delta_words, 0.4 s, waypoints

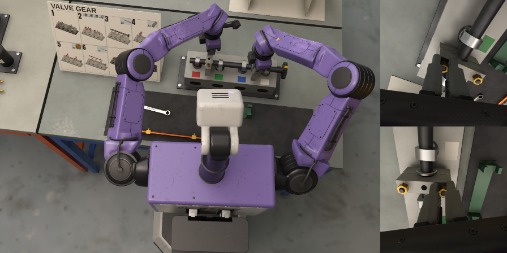R 251 1290 645, -1 100 0, 12 0 -99, 12. L 81 1293 726, 1 100 0, 13 0 -99, 12. Base. Camera 1448, 0 95 31, 100 0 0

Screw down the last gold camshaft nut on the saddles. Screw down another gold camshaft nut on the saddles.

R up 1 cw 59 close 6 L left 1 up 3 near 1 cw 60 close 6 B500500500
